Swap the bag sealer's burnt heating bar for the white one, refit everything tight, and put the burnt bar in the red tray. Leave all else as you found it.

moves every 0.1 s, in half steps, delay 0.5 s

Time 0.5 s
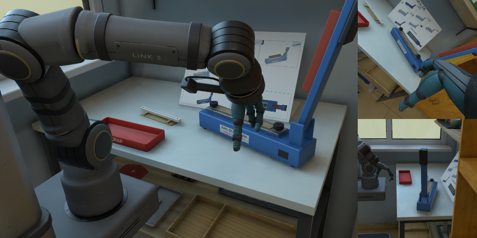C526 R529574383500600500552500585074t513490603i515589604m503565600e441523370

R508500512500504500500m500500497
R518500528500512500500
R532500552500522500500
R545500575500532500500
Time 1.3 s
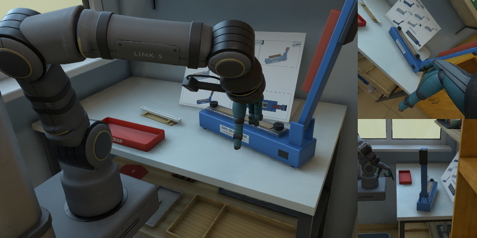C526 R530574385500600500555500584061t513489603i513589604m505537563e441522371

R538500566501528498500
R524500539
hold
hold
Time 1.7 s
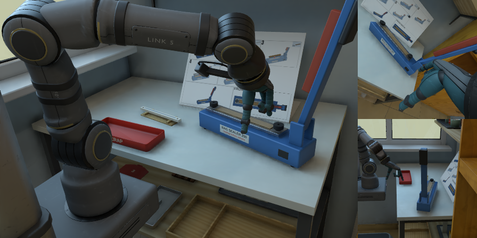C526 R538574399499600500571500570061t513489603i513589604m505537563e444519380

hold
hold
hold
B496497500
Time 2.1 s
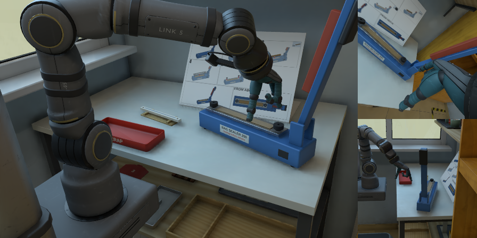C526 R544574408500600500581500559061t513489603i513589604m505537563e447517389

B487489499
B477481498
B475480497
B482485498
hold
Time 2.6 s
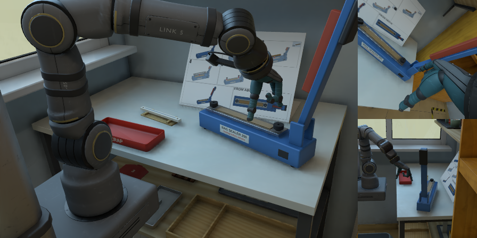C526 R544574409500600500581500559061t513489603i513589604m505537563e447517389

hold
hold
hold
hold
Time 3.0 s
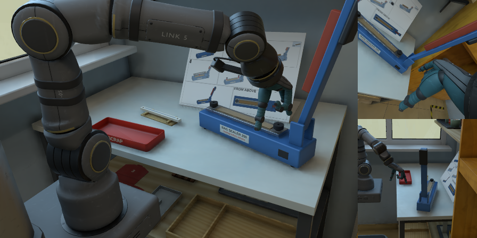C526 R546574396500600501581500558061t513489603i513589604m505537563e449517379

hold
R505506524500510500500t500502500i500499500
R508514545500522500500t500507501i499493501
R513524574500534500500t500512501i499488501
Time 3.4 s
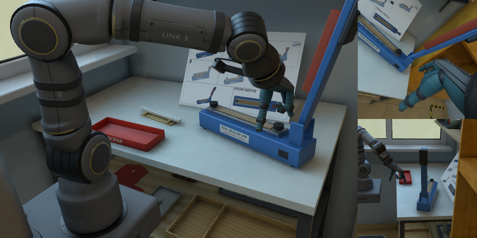C526 R546574396500600500581500558061t513489603i513589604m505537563e449517377

R516530591500542500500t500515501i500485501
R518532600500546500500t500513500i500487500
R519534605500548500500t500512500i500488500
R520534608501548498500m500500499
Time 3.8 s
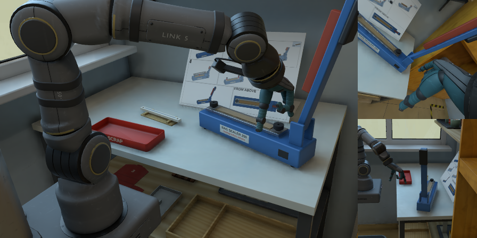C526 R547575398500600500584500555057t513492604i513587604m505537563e449517377

R520534608501550498500t502527495i503474495m500500498
R524534607501550498500t500503500i500498500m500499500
R530534604501550498500t501520496i502481496m500500499
R545534590501550498500t499490502i498512502m500500501
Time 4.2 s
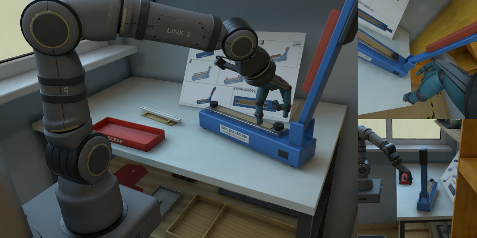C526 R549579410499600500593501537036t513506604i513572605m505537563e450517382

R559532573501548498500
R555534549501538498500
R541536530501526498500
R523528512
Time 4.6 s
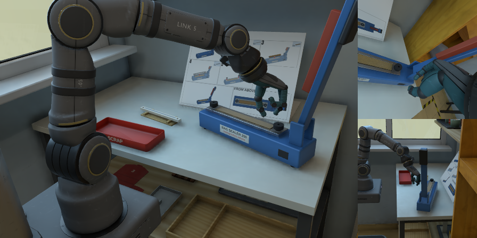C526 R552584427499600500599501511012t514522603i514556604m505536562e455517393

hold
hold
R502502501
hold
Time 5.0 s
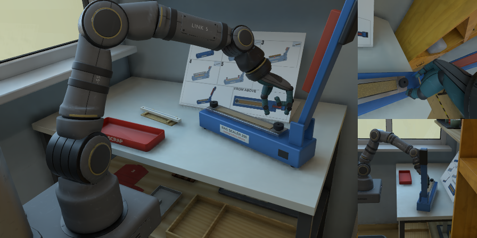C526 R560590438500600500599500486024t513515605i513565605m505537562e462523409

hold
hold
R500514500
R500530500
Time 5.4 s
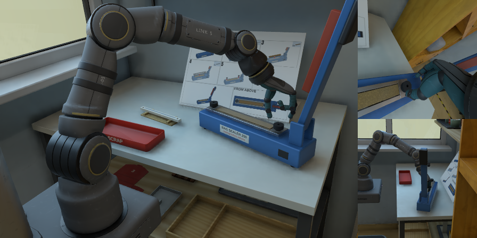C526 R562592439500600500598500482025t513513605i512566605m505537562e465526414

R500540500
R500538500t500506500i500497500
R500530500t500508500i500491500
R500518500i500488500
Rt500506500i500494500
R500502500500498500500t500502500i500496500
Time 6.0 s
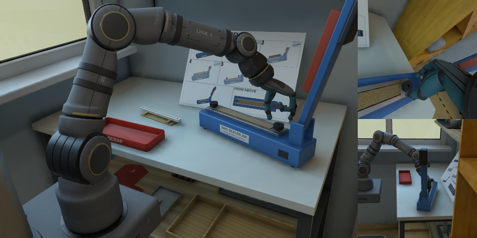C526 R562594439500600500598500482025t513513605i512566605m505537562e465526414

Rt500506499i501496499
Rt501510497i502491497m500500497
R500502500500498500500t501513497i502489497
R502500501500492500500t500512497
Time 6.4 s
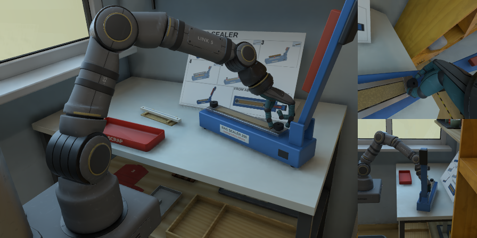C526 R562599439500600500598500482016t513519605i512559606m505537562e466527416

R502500501502468501500t500514497i501488497m500500497
R502502501501442503500
R501502498500422500500t501515496i502487496m500500497
R501500498500410500500t501516495i502485495m500500497
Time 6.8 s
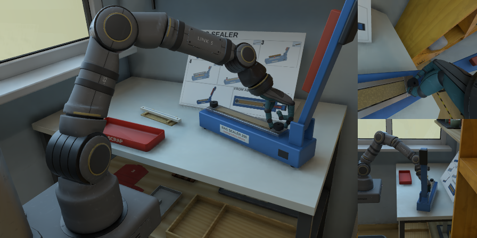C526 R562600439500600500599500483013t513521605i513556605m505537562e466527416

R501500498501406498500t501517495i503484495
R503500499501410498500m500500498
R503498499501432498500m500500498
hold
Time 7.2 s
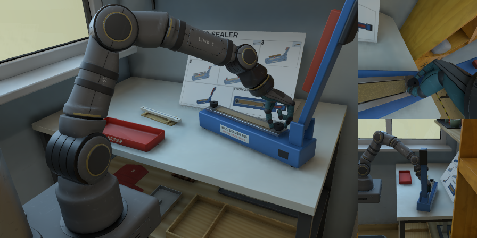C526 R562600439499600500600501496012t513521605i512556605m506537558e467526412

hold
Rm500501499
hold
hold
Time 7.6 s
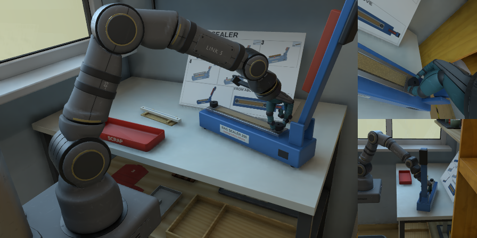C526 R562600439499600500590501543012t513522604i513556605m506537555e472524400

hold
Rt500508498i501492498
R500500500500498500500t499500500i500499500
R492504494t500499500i500501500
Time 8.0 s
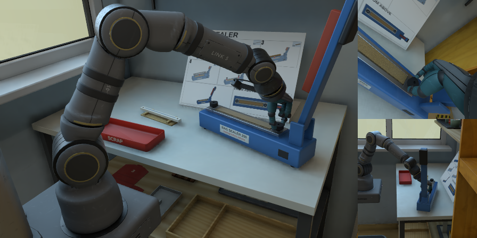C526 R562600439500600500581500558012t514522605i513556605m506537554e474524397

R481506489500500500500t500499500i500502500
R469506495t500498500i500502500
R459504503t500497500
R452504500t500492500i501502499m500499503
R451504487i501499499m500500505
R465504465t499495500m500500505
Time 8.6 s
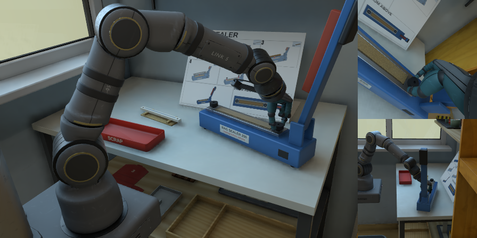C526 R561600439500600500581500559015t514521605i513559606m506538553e474524397

R487502450i499494500m500500505
R515502447i498492500m500499504
R538502449i497491500m500499504
R555502470i496495499
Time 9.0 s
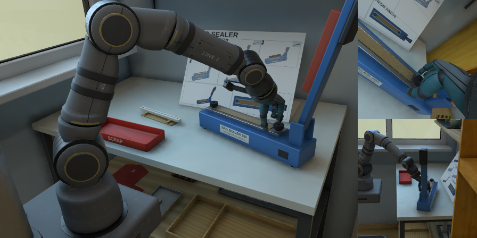C526 R556600439501600500581499558025t513516605i513570606m506537554e470522396

R555506505i497504500
R533504534i497505500
R508500550i498505500
R483500547i499504500
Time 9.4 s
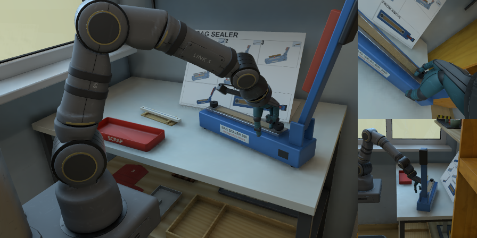C526 R552600434500600500580500560024t513513605i517562605m506537560e466520393

R465498539i500503501
R454500519i501500501
R454500495i502496500
R467500470i502492500
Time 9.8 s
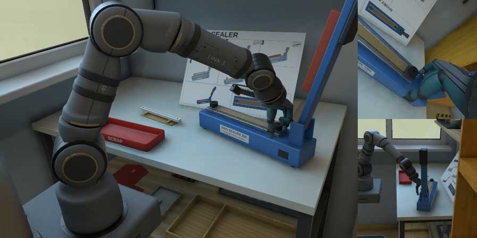C526 R560601433500600500581500559024t513513605i512563605m506536562e472522394

R485500451i502489500
R512500444i500487500
R535500446i498485499
R553502465i494484498
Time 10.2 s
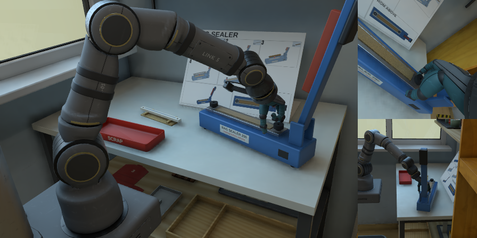C526 R556600439500600500581500558030t513513605i511574605m506536562e470522396

R560502488i492489498
R540506527i495502500
R511504549i497506501
R483502552i498508502
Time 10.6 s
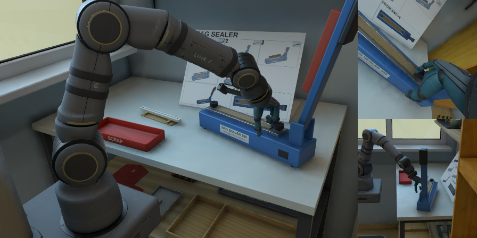C526 R552600435500600500580500560029t513513605i520573606m506536562e466520394

R462502546i498509501
R447502531i499504500
R449502497
R466500467i501494500
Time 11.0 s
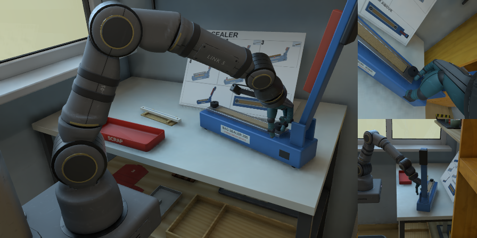C526 R560600433500600500581500558020t513513605i513555604m506536562e471522394

R487500450i501492500
R515500447i501491500
R538500449i498491499
R554502472i498496499
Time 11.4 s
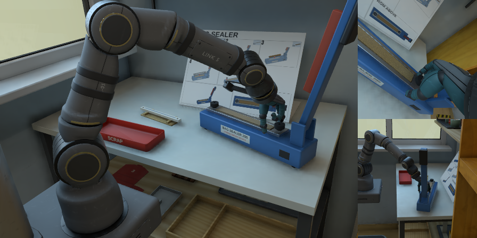C526 R556600439500600500581500558028t513513605i510571605m506536562e470522396

R554506502i497503500
R533504534i498506501
R508504550i498508501
R484502550i499509501
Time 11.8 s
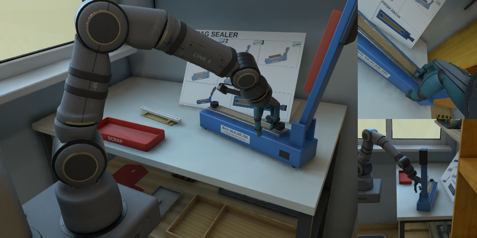C526 R553600434500600500580500560023t512513605i515561605m506536562e466520394

R462500544i500507501
R451500522i501500500
R452498494i502496500
R467498470i502494500
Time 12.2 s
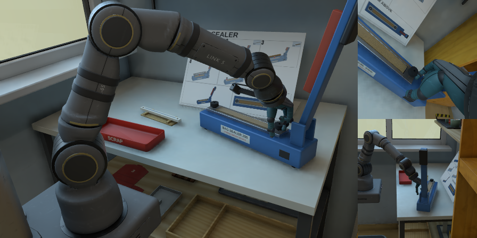C526 R560600433500600500581500558022t513513605i512559605m506536562e471522394

R488498453i501494500
R517500448
R538500454i499498500
R550502481i498502500
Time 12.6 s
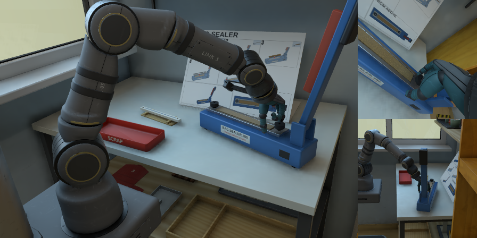C526 R555600439500600500581500558029t513513605i511572605m506536562e469522396

R551504510i498506500
R532502536i498507500
R514500548i499506500
R507496547i500504500
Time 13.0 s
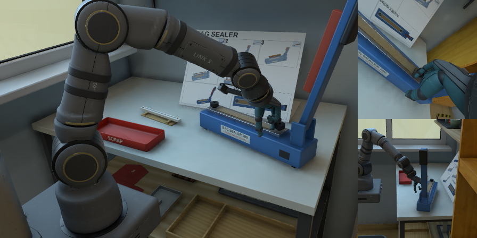C526 R553600433500600500581500559023t512513605i514561605m506536562e466520394

R510494535i501501500
R512496521
Ri501498500
R505498504
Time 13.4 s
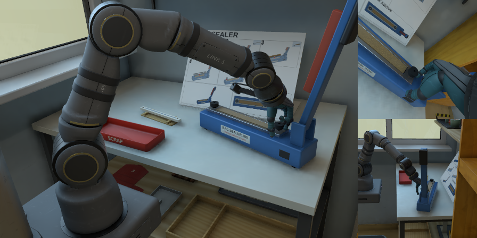C526 R560600433500600500581500558026t513513605i511566605m506536562e471522395

hold
Ri500499500
hold
hold
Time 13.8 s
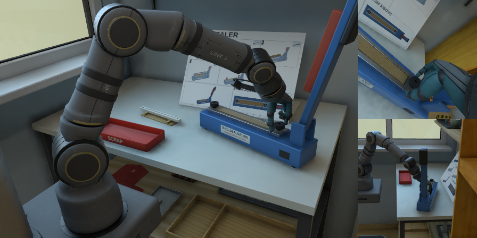C526 R561599439500600500581500558027t513513605i512568605m506536562e473524397

R494502493
R486502487
R472502494
R463500505
R455500502
R457500487500500500500i500497500
R469500466i500496500
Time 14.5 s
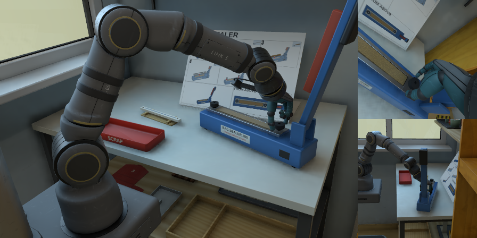C526 R562599439500600500581500558026t512513605i512566605m506536562e473524398

R489500451i500495500
R518500446i499496500
R539500456
R551502484i498503500
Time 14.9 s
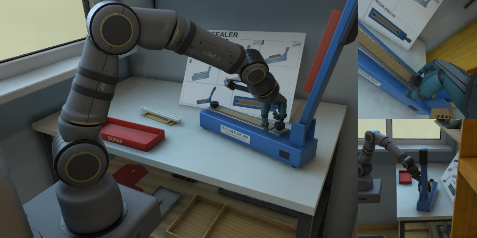C526 R557599439500600500581500558027t513513605i512569605m506536562e469522396

R551502510i499505500
R531502534i499504500
R512500547i500503500
R505498546500508500500
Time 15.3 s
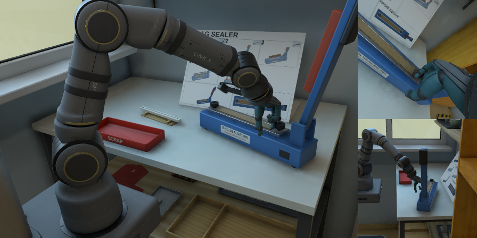C526 R553599433500600500581499559023t512513605i514561605m506536562e466520394

R511496538500516500500i501500500
R514496522500524500500i501498500
R511496509501524498500t500503500i501497500
R507496503501518498500t500509500i500492500
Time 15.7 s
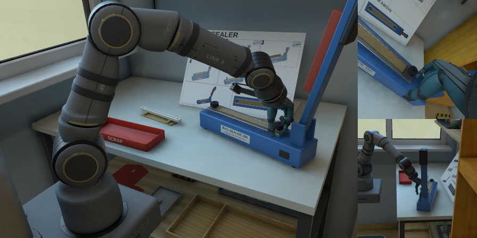C526 R560599432500600500581500558025t513513605i512565605m506536562e471522395

R502498501t500512500i500488500
Rt500504500i500497500
R500500500500500500500t500501500i500499500
R502500501500498500500t500502500i500499500
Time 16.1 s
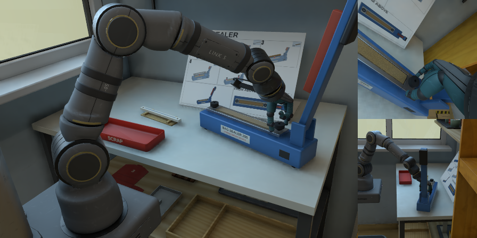C526 R562599438500600500585500553026t513513605i512566605m506536562e472523399

R502500501500494500500t501506499i501493499m500500499
R500500500500470500500t501511498i501489498m500500497
R500498500500446500500t501512497i501489497
R502496501500438500500m500500497
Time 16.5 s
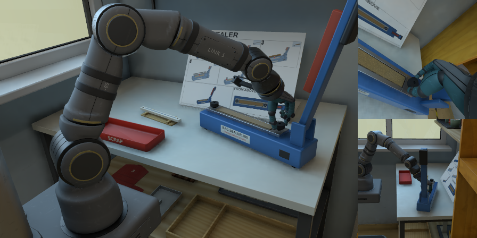C526 R562599439500600500589500546014t512521605i513557605m506536562e472523400

R502494501500442500500t501512497i502489497m500500497
R502492501500456500500i502489497
R500488500501470498500m500500497
R500490500502482501500
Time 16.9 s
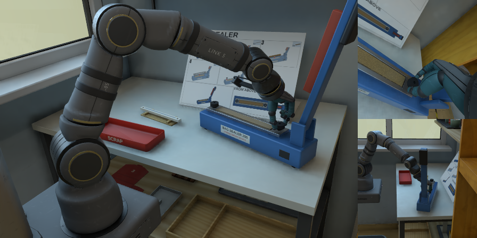C526 R562599439500600500587500550012t513521605i513556605m506536561e472524399

R500488500502490501500
R499492502500494500500m500500498
hold
R500496500
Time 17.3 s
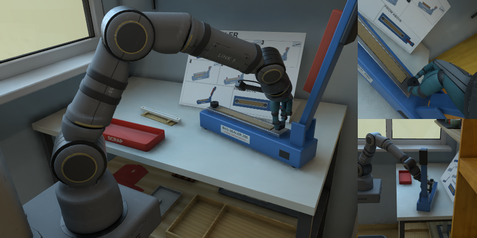C526 R562598439500600500567500574011t513522605i513556605m506537558e477525395

Rm500501498
hold
hold
R495488496500502500500
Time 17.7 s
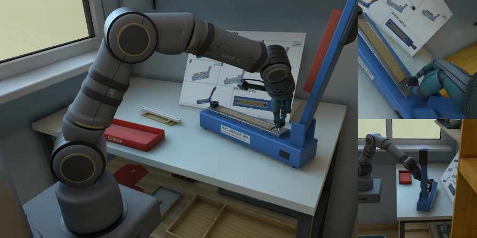C526 R562597439500600500561500579011t513522605i513556605m506537555e478526394

R488480488500508500500
R468480468500518500500
R452488450499528502500
R443502433499536502500
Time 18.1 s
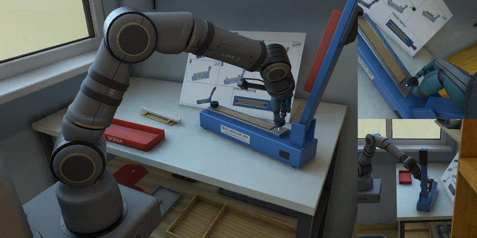C526 R562596439501600500560500580012t513522605i513556605m506537553e478525394

R443518422499542502500
R456538417500544500500
R471554414500546500500
R488568415500546500500
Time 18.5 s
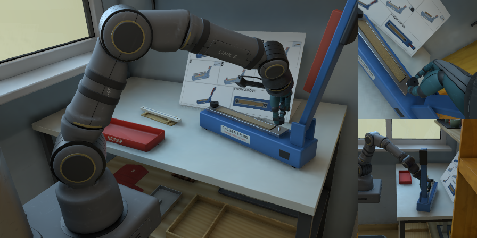C526 R561594437501600500563499578012t513522605i513556605m506538553e475524393

R497574420499546502500
R501578430499542502500
R503578444500536500500
R501568463
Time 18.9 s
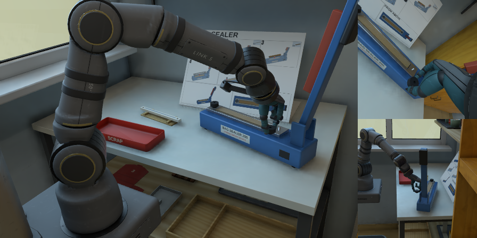C526 R552596426500600500578500563012t513522605i513556605m506538553e463519390

R500554480
R500536491
R501520498t501509498i501492498
Rt500503499i500497499
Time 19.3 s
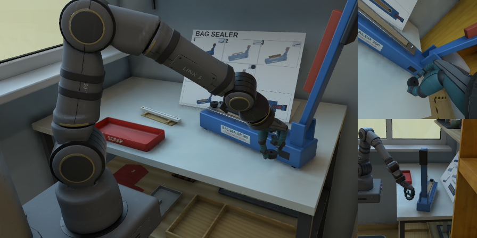C526 R551607413500600501591500542012t513522605i513556605m506538553e463519389

Rt500499500i500501500
Rt500499500i500501500
Rt500498500i500502500
Rt500498500i500502500
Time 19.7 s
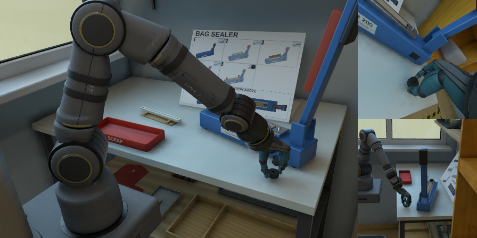C526 R551616408500600501595499532012t513522605i513556605m506538553e467520389

Rt500494500i500506500m500500501
Rt500493500i500507500m500499505
hold
Rm500500505
Rm500500505
R499482502m499500505
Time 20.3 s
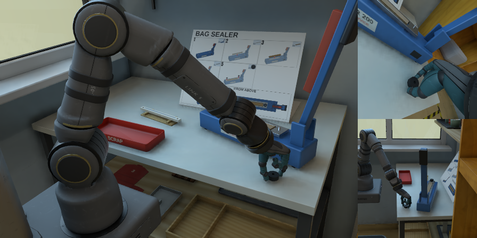C526 R551618408500600501595499532016t513519605i513559605m506538553e468520388

R497458507
R481440533500502500500
R462434564
R445436594499504502500
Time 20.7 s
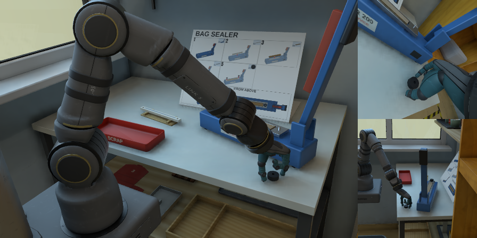C526 R551618408500600500595499532025t512513605i513565605m506537558e468520388

R439442611499506502500
R439450622500508500500
R444454628500508500500
R450458635
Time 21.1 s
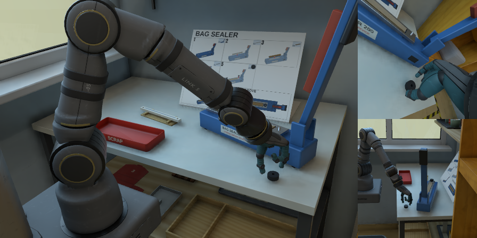C526 R550611411501600500595499532026t513513605i513565605m505537562e464519390

R456462641501506498500
R460466642501506498500
R461468645500508500500
R461468645
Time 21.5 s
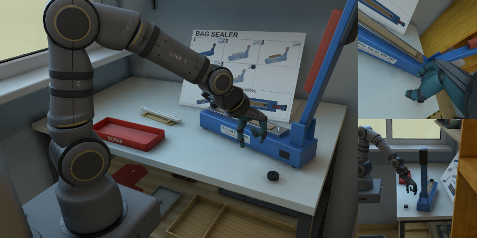C526 R540603428500600500595500530026t513513605i513565605m505537562e454517390

R461468645502506501500
R462470639503506499500
R464476629
R471488603500504500500
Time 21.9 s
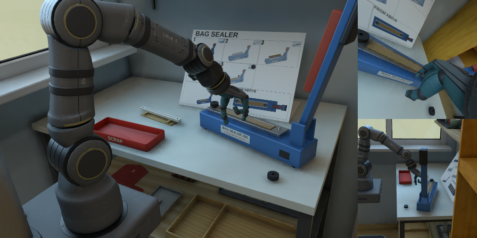C526 R533597450500600500596500527026t513513605i513565605m505537562e453517393

R481504572500502500500
R490510542
R495508520
hold
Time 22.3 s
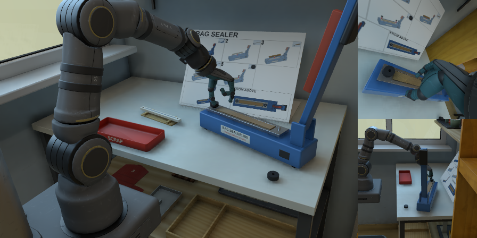C526 R527592472500600500597500524026t513513605i513565605m505537562e457519402

hold
hold
R500516500
R499532502
